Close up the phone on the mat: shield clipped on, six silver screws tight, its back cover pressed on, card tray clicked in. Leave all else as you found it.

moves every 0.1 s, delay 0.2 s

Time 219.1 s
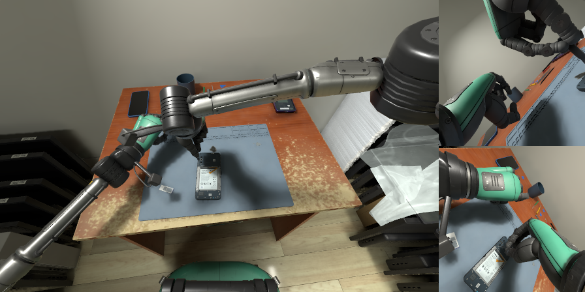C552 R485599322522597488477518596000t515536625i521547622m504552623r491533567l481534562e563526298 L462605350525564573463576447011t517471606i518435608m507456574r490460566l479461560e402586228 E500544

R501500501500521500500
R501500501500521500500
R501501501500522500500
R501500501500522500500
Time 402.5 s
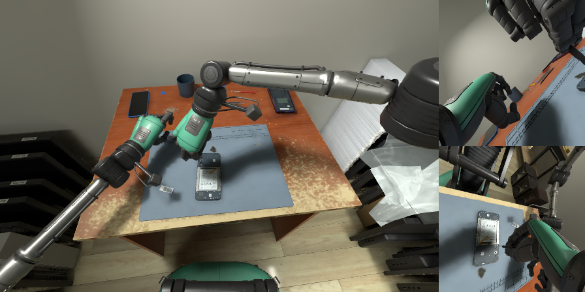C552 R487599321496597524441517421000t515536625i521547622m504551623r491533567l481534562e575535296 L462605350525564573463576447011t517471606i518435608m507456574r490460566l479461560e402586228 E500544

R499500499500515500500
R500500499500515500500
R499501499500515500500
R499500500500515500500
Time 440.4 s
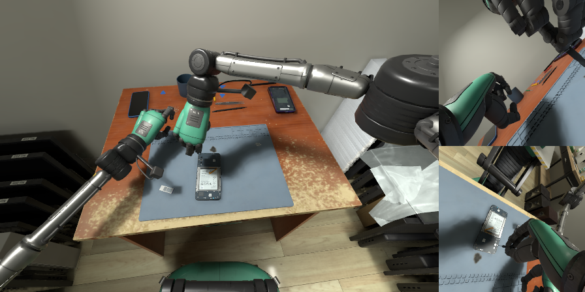C552 R487598326489597523475520405000t516536625i521549623m504552623r491533567l481534562e565535298 L463605355525564573463576447011t517471606i518435608m507456574r490460566l479461560e402586233 E500544

hold
hold
hold
hold
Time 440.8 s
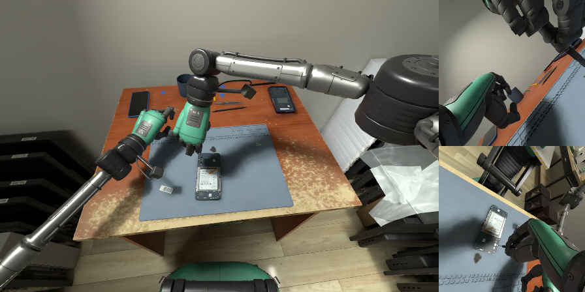C552 R487598326489597523475520405000t516536625i521549623m504552623r491533567l481534562e565535298 L463605355525564573463576447011t517471606i518435608m507456574r490460566l479461560e402586233 E500544

hold
hold
hold
hold
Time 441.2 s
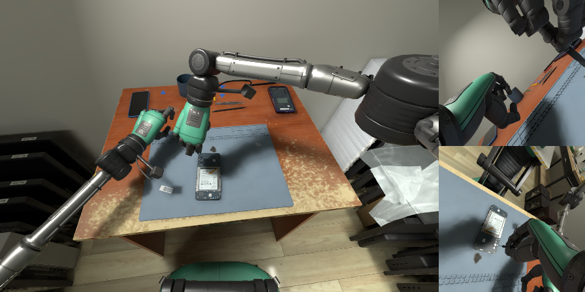C552 R487598326489597523475520405000t516536625i521549623m504552623r491533567l481534562e565535298 L463605355525564573463576447011t517471606i518435608m507456574r490460566l479461560e402586233 E500544

hold
hold
hold
hold
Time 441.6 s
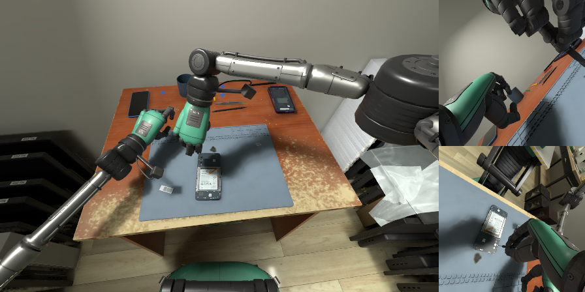C552 R487598326489597523475520405000t516536625i521549623m504552623r491533567l481534562e565535298 L463605355525564573463576447011t517471606i518435608m507456574r490460566l479461560e402586233 E500544

hold
hold
hold
hold
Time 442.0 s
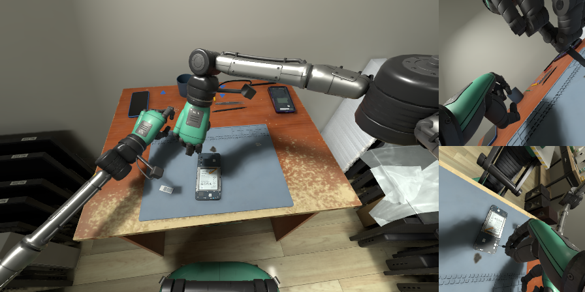C552 R487598326489597523475520405000t516536625i521549623m504552623r491533567l481534562e565535298 L463605355525564573463576447011t517471606i518435608m507456574r490460566l479461560e402586233 E500544

hold
hold
hold
hold
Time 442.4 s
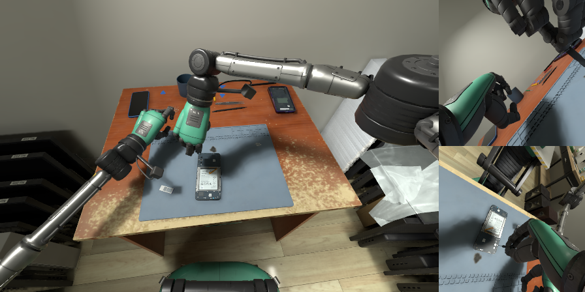C552 R487598326489597523475520405000t516536625i521549623m504552623r491533567l481534562e565535298 L463605355525564573463576447011t517471606i518435608m507456574r490460566l479461560e402586233 E500544

hold
hold
hold
hold
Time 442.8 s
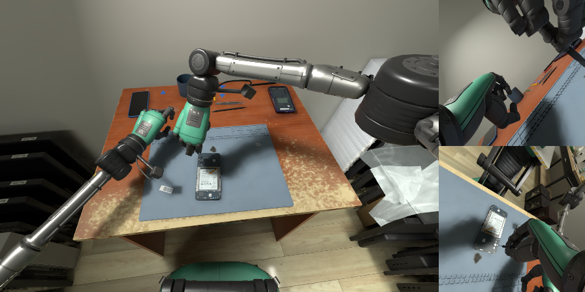C552 R487598326489597523475520405000t516536625i521549623m504552623r491533567l481534562e565535298 L463605355525564573463576447011t517471606i518435608m507456574r490460566l479461560e402586233 E500544

hold
hold
hold
hold
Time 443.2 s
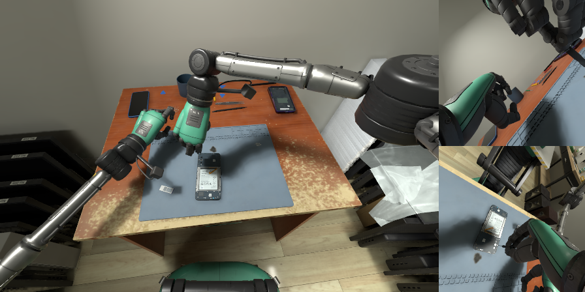C552 R487598326489597523475520405000t516536625i521549623m504552623r491533567l481534562e565535298 L463605355525564573463576447011t517471606i518435608m507456574r490460566l479461560e402586233 E500544

hold
hold
hold
hold
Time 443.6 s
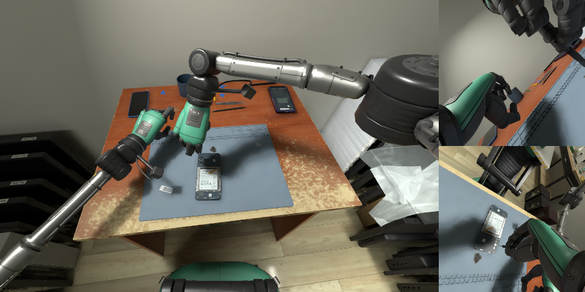C552 R487598326489597523475520405000t516536625i521549623m504552623r491533567l481534562e565535298 L463605355525564573463576447011t517471606i518435608m507456574r490460566l479461560e402586233 E500544

hold
hold
hold
hold
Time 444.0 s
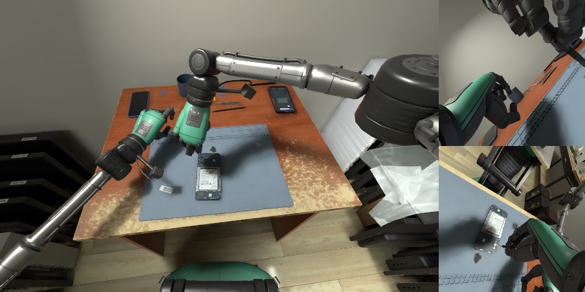C552 R487598326489597523475520405000t516536625i521549623m504552623r491533567l481534562e565535298 L463605355525564573463576447011t517471606i518435608m507456574r490460566l479461560e402586233 E500544

hold
hold
hold
hold
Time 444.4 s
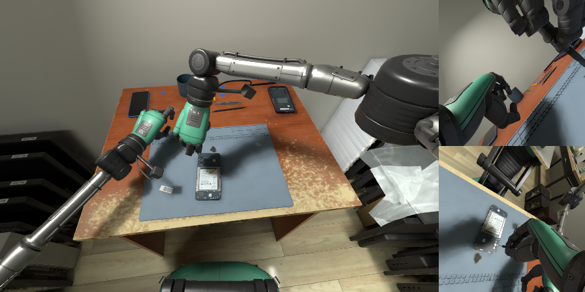C552 R487598326489597523475520405000t516536625i521549623m504552623r491533567l481534562e565535298 L463605355525564573463576447011t517471606i518435608m507456574r490460566l479461560e402586233 E500544

hold
hold
hold
hold
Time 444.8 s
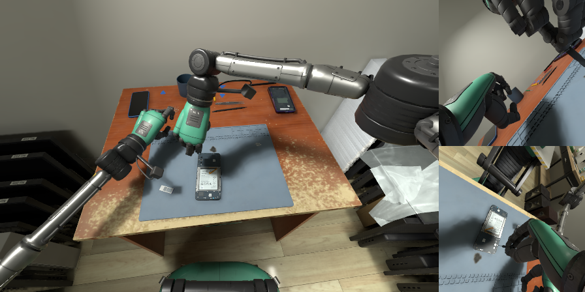C552 R487598326489597523475520405000t516536625i521549623m504552623r491533567l481534562e565535298 L463605355525564573463576447011t517471606i518435608m507456574r490460566l479461560e402586233 E500544

hold
hold
hold
hold
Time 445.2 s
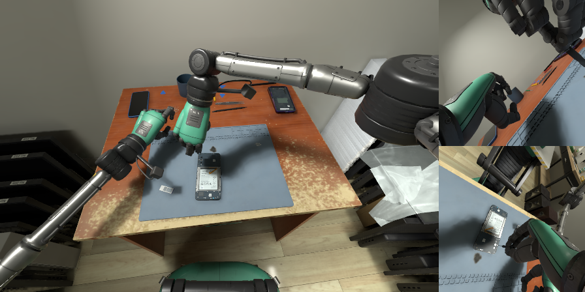C552 R487598326489597523475520405000t516536625i521549623m504552623r491533567l481534562e565535298 L463605355525564573463576447011t517471606i518435608m507456574r490460566l479461560e402586233 E500544

hold
hold
hold
hold
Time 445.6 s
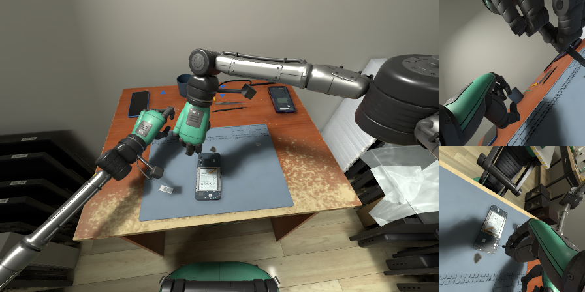C552 R487598326489597523475520405000t516536625i521549623m504552623r491533567l481534562e565535298 L463605355525564573463576447011t517471606i518435608m507456574r490460566l479461560e402586233 E500544

hold
hold
hold
R500500500
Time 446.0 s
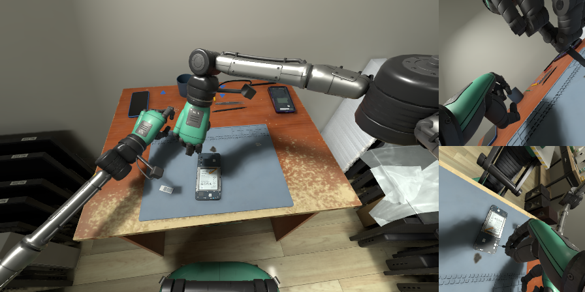C552 R487598326489597523475520405000t516536625i521549623m504552623r491533567l481534562e565535298 L463605355525564573463576447011t517471606i518435608m507456574r490460566l479461560e402586233 E500544

hold
R500501500
hold
hold
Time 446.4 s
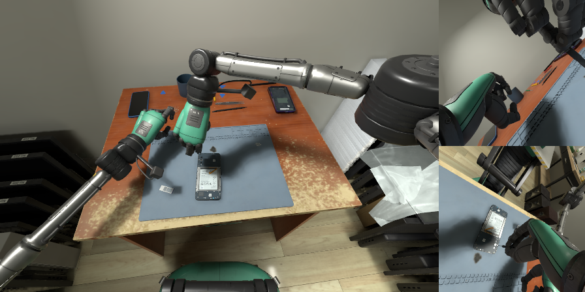C552 R487599326489597523475520405000t516536625i521549623m504552623r491533567l481534562e565535298 L463605355525564573463576447011t517471606i518435608m507456574r490460566l479461560e402586233 E500544

hold
hold
hold
hold
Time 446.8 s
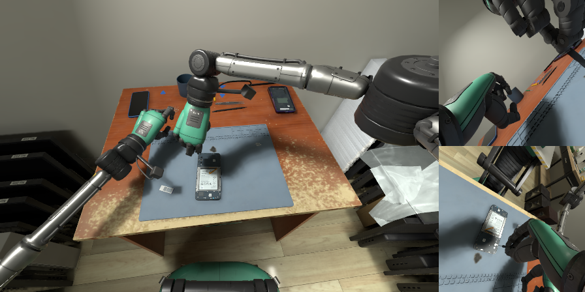C552 R487599326489597523475520405000t516536625i521549623m504552623r491533567l481534562e565535298 L463605355525564573463576447011t517471606i518435608m507456574r490460566l479461560e402586233 E500544

hold
R500500500500502500500
R500500499500505500500
R500500499500508500500
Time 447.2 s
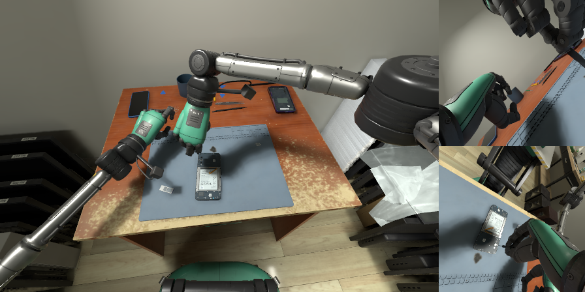C552 R487599326489597523474520405000t516536625i521549623m504552623r491533567l481534562e565535298 L463605355525564573463576447011t517471606i518435608m507456574r490460566l479461560e402586233 E500544

R500500499500510500500e506497500
R499500499500511500500
R499500499500511500500
R499500499500511500500
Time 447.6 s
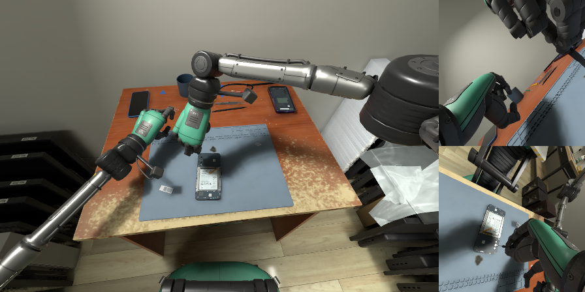C552 R487599326492597525460520410000t516536625i521549623m504552623r491533567l481534562e567535297 L463605354525564573463576447011t517471606i518435608m507456574r490460566l479461560e402586233 E500544

R500500500500511500500
R500500500500511500500
R500500500500511500500
R499500499500511501500
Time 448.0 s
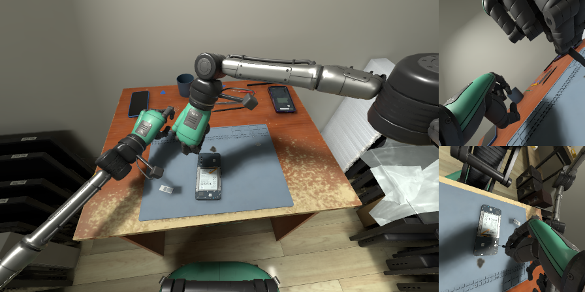C552 R487599326496597525449520416000t516536625i521549623m504552623r491533567l481534562e570534297 L463605354525564573463576447011t517471606i518435608m507456574r490460566l479461560e402585233 E500544

R499500499500511500500
R499500499500512500500e505495499
R499499500500512500500
R500499500500511500500
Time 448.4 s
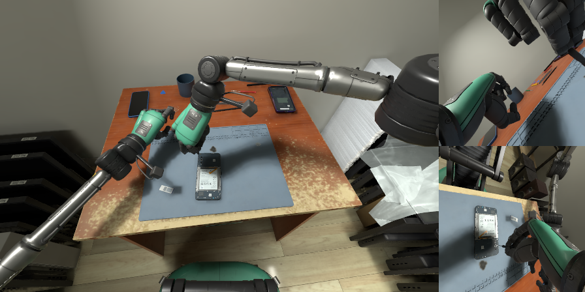C552 R486599325500597526436520426000t515536625i521549623m504552623r491533567l481534562e572534297 L463605355525564573463576447011t517471606i518435608m507456574r490460566l479461560e402585233 E500544

R499500499500511500500
R499500500500511500500
R499500500500511500500
R500500500500511500500
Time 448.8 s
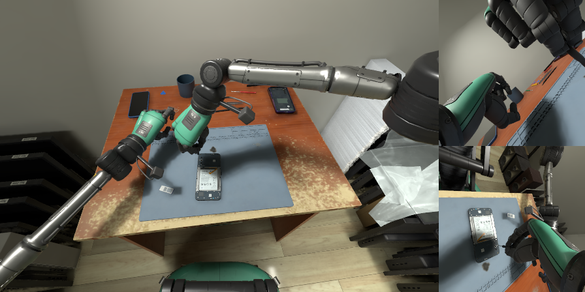C552 R486599326505597525424520438000t516536625i521549623m504552623r491533567l481534562e574533296 L463605355525564573463576447011t517471606i518435608m507456574r490460566l479461560e403586233 E500544

R500500500500511500500
R500500499500509500500
R499500500500507500500
hold
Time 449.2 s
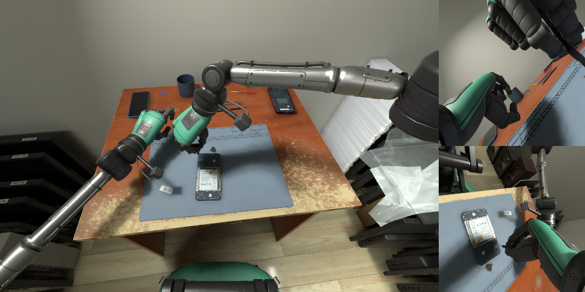C552 R486599325508597525416520449000t516536625i521549623m504552623r491533567l481534562e575532296 L463605355525564573463576447011t517471606i518435608m507456574r490460566l479461560e403586233 E500544

hold
hold
R500500500500503501500e500495501
R500500500500507501500e502494500
R500500501500510500500
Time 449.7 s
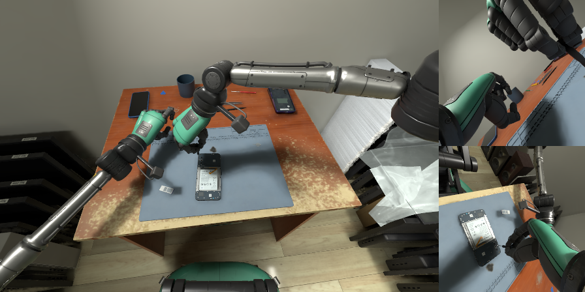C552 R486599325509597524415520451000t516536625i521549623m504552623r491533567l481534562e576531296 L463605355525564573463576447011t517471606i518435608m507456574r490460566l479461560e403586233 E500544

R500500500500512500500
R499500500500513500500
R499500500500514500500
R499500500500514500500
